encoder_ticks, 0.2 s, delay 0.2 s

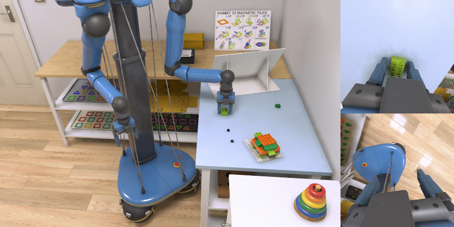R joints -2 -42 128 0 -86 2, 180 -212 774, 0 0 -100, 0 -100 0, 94. L joints 28 -16 114 0 -99 -69, 306 339 778, -1 0 -100, -65 -76 0, 50. Torso joints 686. Base. Camera 1236 -593 1756, -68 42 -60, 56 83 -5
2025,1571,3506,2048,1067,2071,94,2370,1871,3346,2045,925,1260,50,686,0,0,2048

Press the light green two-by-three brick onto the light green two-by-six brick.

2025,1571,3506,2048,1067,2071,94,2370,1870,3346,2045,927,1260,10,686,0,0,2048
